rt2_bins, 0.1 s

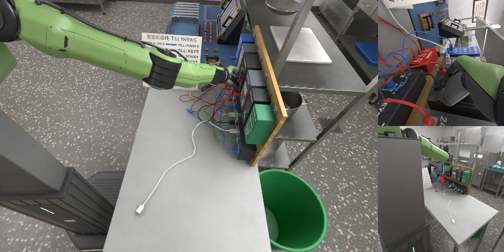R 317 -802 1024, -4 -74 -67, 99 -9 4, 4, tips 16 36 123, 16 65 126, 7 45 63, -10 43 56. Base. Camera -386 -530 1628, 61 -4 -79, -4 -100 2

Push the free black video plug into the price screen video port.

0 130 129 128 128 128 128 255 128 126 129 128 128 129 128 128 128 128 128 128 128 128 128
